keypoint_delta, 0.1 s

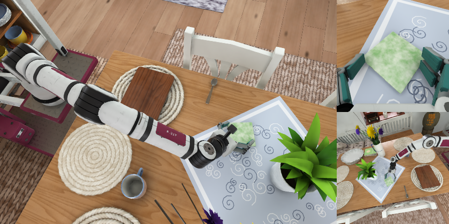R 218 837 270, 64 61 46, 64 -9 -77, 104. Camera 1639, -6 91 40, 100 7 0

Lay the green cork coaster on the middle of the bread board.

R501501498496499502499499504
